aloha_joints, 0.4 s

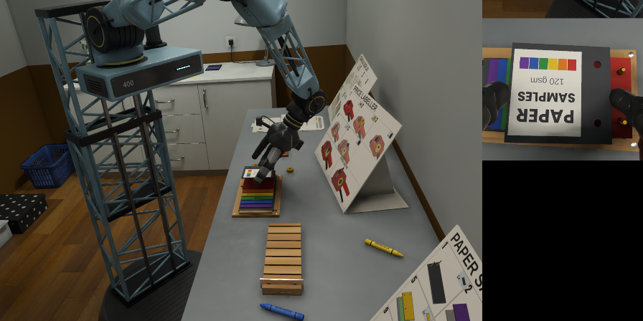R joints -3 69 36 109 -51 62 -51, 442 201 86, -40 -41 -82, -62 78 -10, 99, tips 0 -65 176, 30 95 176, 0 58 178, -30 95 177. Torso joints 756. Camera 1269 -627 704, -67 60 -44, 70 71 -9
[-0.048, 1.206, 0.630, 1.904, -0.887, 1.075, -0.895, 0.65, 0.000, -0.065, 0.176, 0.030, 0.095, 0.176, 0.000, 0.058, 0.178, -0.030, 0.095, 0.177, 0.756]

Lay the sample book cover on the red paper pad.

[-0.054, 1.217, 0.630, 1.899, -0.883, 1.073, -0.892, 0.55, 0.000, -0.055, 0.176, 0.030, 0.094, 0.176, 0.000, 0.044, 0.177, -0.030, 0.095, 0.177, 0.756]
